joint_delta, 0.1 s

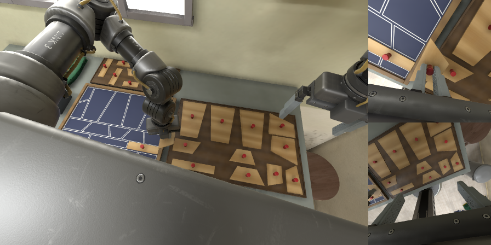R joints 132 32 -115 139 -62 22 -160, 370 -210 361, 0 1 -100, -8 -100 -1, 110. L joints 88 17 -125 129 -62 -23 41, 335 164 89, 0 0 -100, 41 -91 0, 14. Torso joints 828. Base. Camera 111 19 703, 44 14 -89, 30 -95 0

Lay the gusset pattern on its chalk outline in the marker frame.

R500499500500500500501500 L502585480528510476254495 B500500500
